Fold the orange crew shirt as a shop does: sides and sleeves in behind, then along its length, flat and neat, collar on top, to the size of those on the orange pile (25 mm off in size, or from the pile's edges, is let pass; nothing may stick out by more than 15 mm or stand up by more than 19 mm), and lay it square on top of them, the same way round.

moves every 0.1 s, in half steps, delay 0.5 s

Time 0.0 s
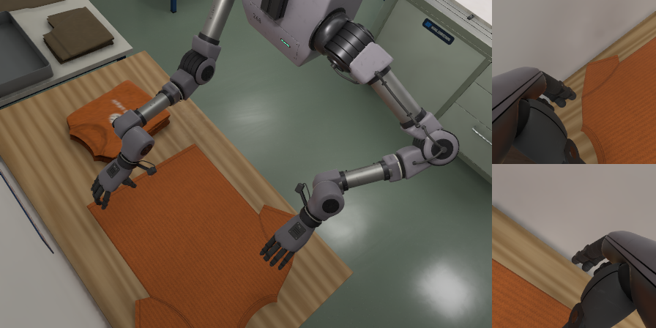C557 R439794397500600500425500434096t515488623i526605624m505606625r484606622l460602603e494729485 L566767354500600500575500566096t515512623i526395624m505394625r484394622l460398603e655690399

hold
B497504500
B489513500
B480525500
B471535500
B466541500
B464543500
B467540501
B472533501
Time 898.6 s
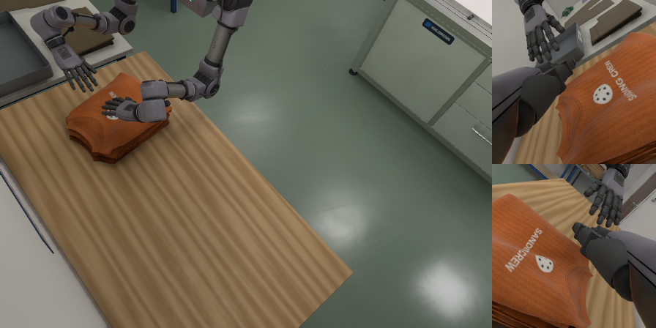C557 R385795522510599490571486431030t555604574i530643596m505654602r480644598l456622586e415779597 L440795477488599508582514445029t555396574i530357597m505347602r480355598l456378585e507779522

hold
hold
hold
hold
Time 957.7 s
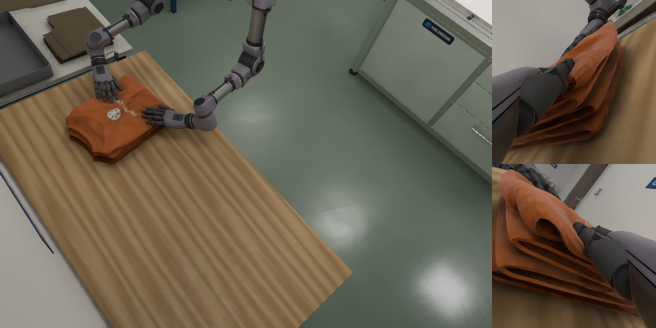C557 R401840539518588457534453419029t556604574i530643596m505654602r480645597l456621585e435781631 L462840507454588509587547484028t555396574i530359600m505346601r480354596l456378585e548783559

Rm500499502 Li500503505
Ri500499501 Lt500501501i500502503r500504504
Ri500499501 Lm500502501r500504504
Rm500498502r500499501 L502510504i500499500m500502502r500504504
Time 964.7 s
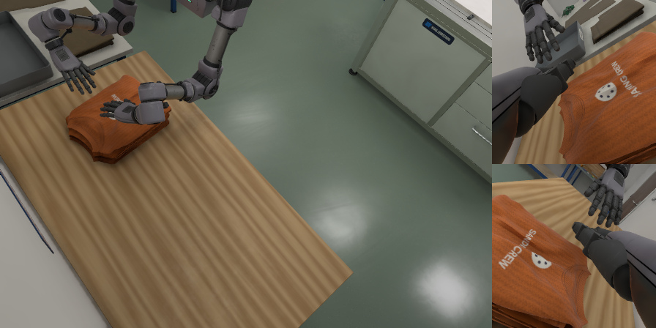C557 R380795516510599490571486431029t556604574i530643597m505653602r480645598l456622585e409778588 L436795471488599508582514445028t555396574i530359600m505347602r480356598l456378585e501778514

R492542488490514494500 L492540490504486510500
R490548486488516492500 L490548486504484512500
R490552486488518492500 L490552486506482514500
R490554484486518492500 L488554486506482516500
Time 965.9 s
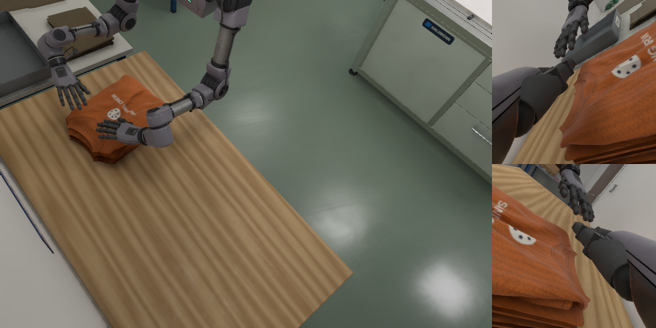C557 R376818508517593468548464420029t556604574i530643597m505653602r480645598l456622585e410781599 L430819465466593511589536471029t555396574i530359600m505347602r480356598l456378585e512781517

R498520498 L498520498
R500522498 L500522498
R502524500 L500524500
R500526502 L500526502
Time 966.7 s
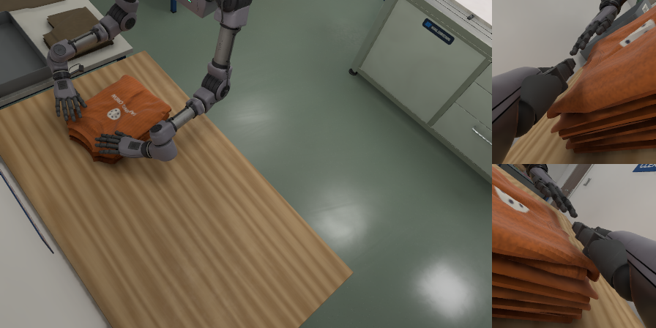C557 R374833504517589458535455418029t556604574i530643597m505653602r480645598l456622585e409780598 L427833462455589509587546483029t555396574i530359600m505347602r480356598l456378585e511780515

R500518500 L500518500
R500512500500500500500t501500500 L502512500
L502506500i500498497
Rt501499501 Li500497496
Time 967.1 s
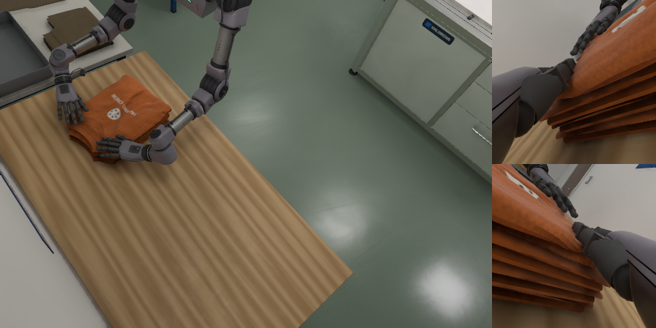C557 R374839505517589458535455418029t556604574i530643597m505653602r480645598l456622585e408780596 L427839462455589509587546483029t555396574i530359599m505347602r480356598l456378585e510780514

Rt497500501
Li500497495
Rt499500501
Li500498495
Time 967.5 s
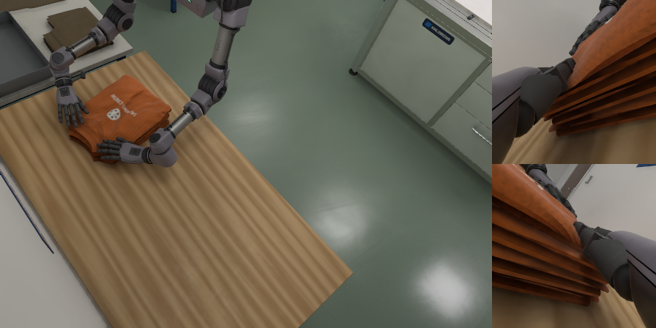C557 R374841504518589457534454418029t557604574i530643597m505653602r480645598l456622585e407779596 L427842462455589509587546483029t556396574i530358599m505347602r480356598l456378585e509779513

hold
Li500498496
Rt500499500 Li500501501
Li500501503
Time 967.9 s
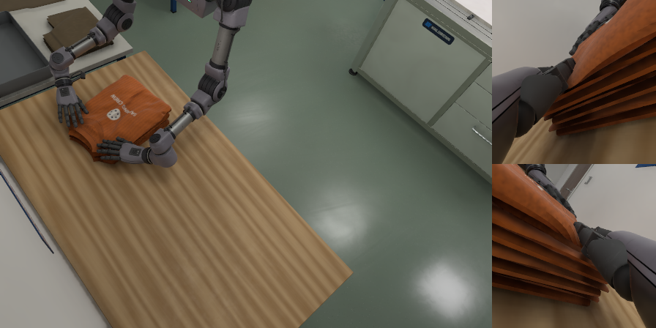C557 R374841504519589457534453418029t555604574i530643597m505653602r480645598l456622585e407779596 L427842462455589509587546483029t556396574i530357598m505347602r480356598l456378585e509779513

R500506504t499500500 L502502502i500502504
R502496504 L502492502i500501502
R502486504 L502482502
R500474502 L502472500
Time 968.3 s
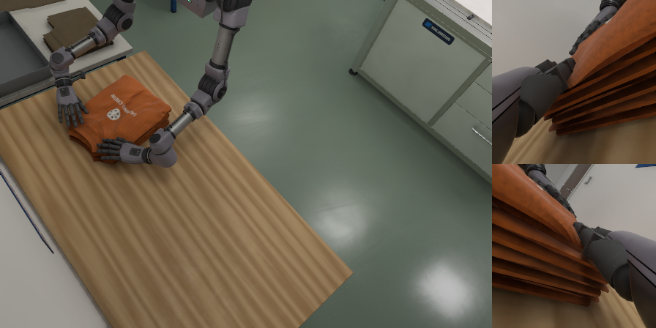C557 R374841504519588457534453418029t556604575i530643597m505653602r480645598l456622585e407779596 L427842462455589509587546483031t556396574i531355593m505347602r480356598l456378585e509779513

R500464500 L500464500
R500462500t501500500 L498460500
R500462500 L500462500
R500466500 L500466500
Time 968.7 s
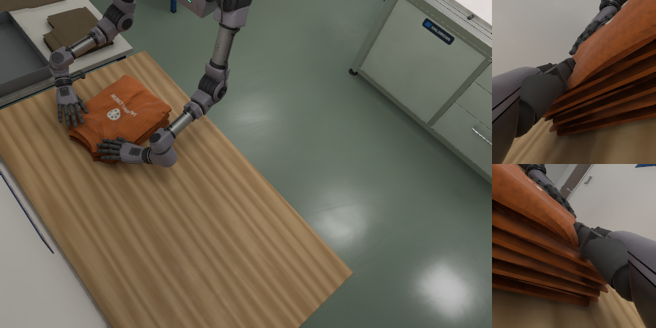C557 R374840505518589458534454418029t555604574i530643597m505653602r480645598l456622585e408780596 L427840462455589509587546483030t556396574i530357597m505347602r480356598l456378585e510780514

R502474502 L502474502
R512484512 L508484514
R524496522 L516496530
R534502532 L525502544
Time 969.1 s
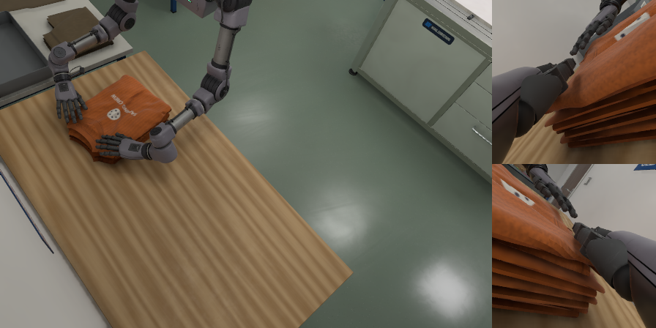C557 R374832505518589458535454418029t556604574i530643597m505653602r480645598l456622585e409781599 L427832462455589509587546483030t555396574i530357597m505347602r480356598l456378585e512780516

R536502536 L527502548
R532500532 L525500544
R526502526 L518502536
R516508514 L510510520
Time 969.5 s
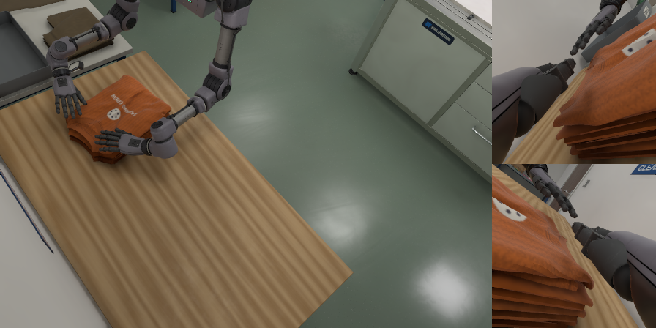C557 R375827506517589458535455418029t556604574i530643597m505653602r480645598l456622585e412782603 L428827464455589509587545483030t555396574i530357597m505347602r480356598l456378585e515782520

R506518504 L504518506
R500524498 L500522498
R498526498 L498526498
R500530500 L498530500
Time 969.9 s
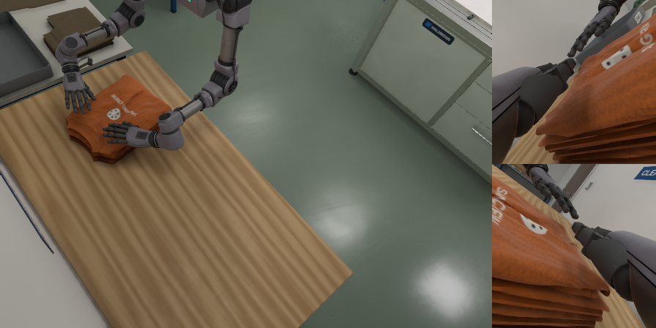C557 R383828513517589458535455418029t556604574i530643597m505653602r480645598l456622585e419783610 L434828474455589509587545483030t555396574i530357597m505347602r480356598l456378585e522783528

R500532500 L500532502
R500532500 L502532500
R500528500 L500530500
R500524500 L500524500
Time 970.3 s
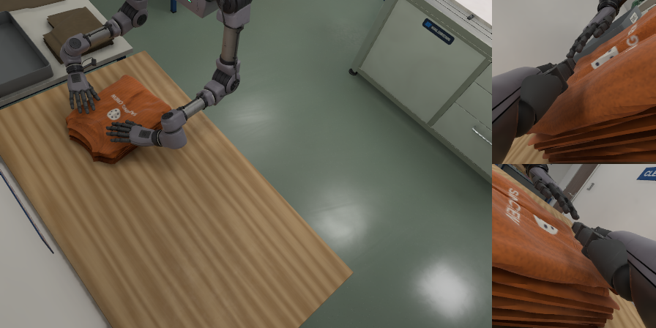C557 R384832514518589458535454418029t556604574i530643597m505653602r480645598l456622585e419783610 L435832475455589509587546483030t555396574i530357597m505347602r480356598l456378585e521783528

R500522502 L500520500
Rl500500501
Rr500499500 L502508500
Rr500499500
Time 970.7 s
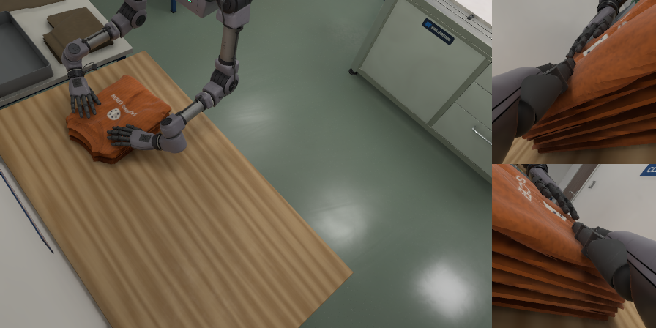C557 R384838514518589458535454418029t556604574i530643597m505653602r480645598l456622585e418783609 L435838475455589509587546483030t555396574i530357597m505347602r480356598l456378585e520783528

Rr500499499
Rr500499499
Rr500499499l500499501 Lm500501501
Rr500499498
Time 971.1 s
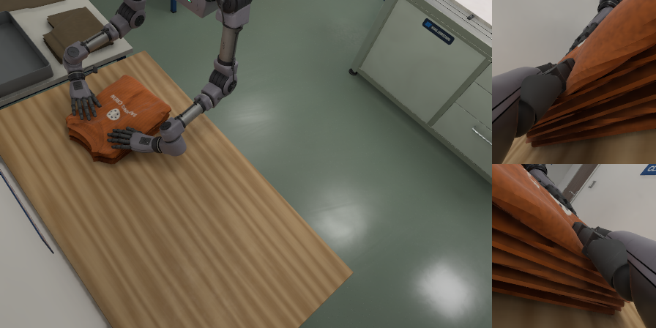C557 R384841514518588457535453419029t556604574i530643597m505653602r480646597l456623584e417783608 L435841475455589509587546483030t556396574i530357597m505346601r480356597l456378585e519783526

Li500501501
Rt499500500r500501495l500499501
Rr500501496 Lm500500501
Rt500500501r500503496
Rr500500502 Lm500501502
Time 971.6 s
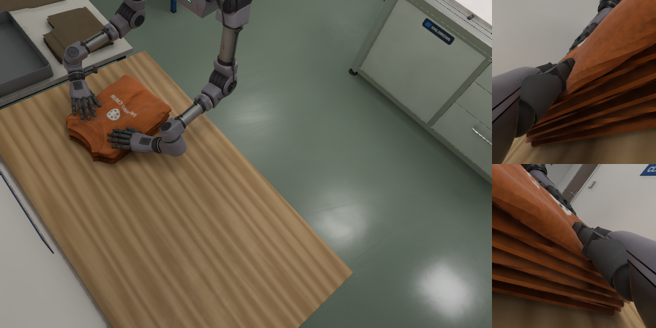C557 R384841514518588457535453419029t556604574i530643597m505653602r480645598l456622585e417783608 L434841475454589509587546483030t556396574i530356597m505347601r480356597l456378585e519783526

Rr500499504
Rm500500501r500498505 Lm500501501
Lm500500499
Lt498500500m500501500
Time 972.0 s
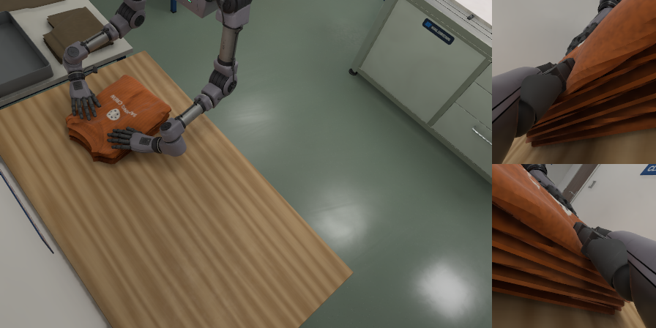C557 R384841514518589457535454418029t555604574i530643597m505654601r480646593l456622585e417783608 L434841475454589509587546483030t556396574i530357597m505346601r480356597l456378585e519783526

Lt498499500m500501501
Rm500499500r500499502 Lt497499500
Rm500499500 Lt497499501
Rm500500499 Lt496499501
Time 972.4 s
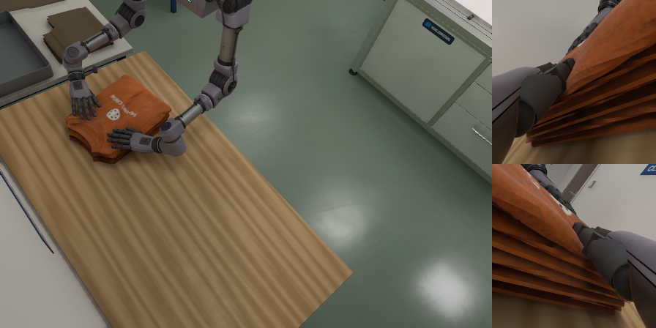C557 R384841514518589457535453418030t555604574i530643597m505654601r480646596l456622585e417783608 L434841475454589509587547483030t556396574i530357597m505346602r480356597l456378585e519783526

Rt501499500m500500499r500498501
Rm500500498
Rm500500498r500499500
Rm500500497
